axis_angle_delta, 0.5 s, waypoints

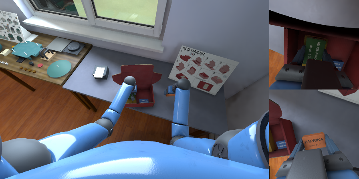R 500 -291 122, 30 0 -95, 0 -100 0, 70. L 547 11 52, 17 0 -99, -1 -100 0, 58. Base. Head -2 59. Camera 97 -3 867, 51 -2 -86, -4 -100 0

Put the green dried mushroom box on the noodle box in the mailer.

right position: 1.4 6.1 0.1; rotation: 0.03 0.72 0.69 0.5; gripper: 6.9
left position: 0.0 0.1 0.2; rotation: 0.02 -0.36 0.93 0.6; gripper: 7.0
base: 0.1 0.0 0.0
